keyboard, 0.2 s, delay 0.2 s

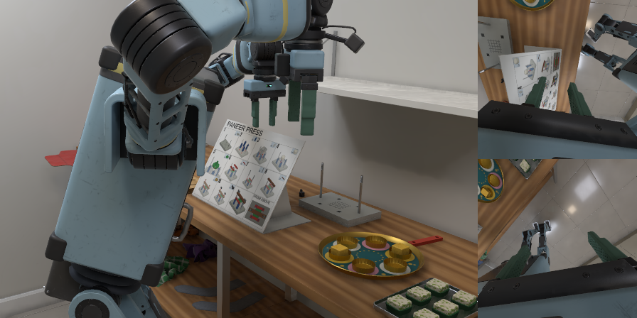R 108 161 877, 0 100 0, 8 0 -100, 110. L 76 273 1455, 0 100 1, -90 1 -44, 42. Base. Camera 603, 0 25 97, 100 -2 0

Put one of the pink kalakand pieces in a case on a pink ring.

B -3 31 0.9
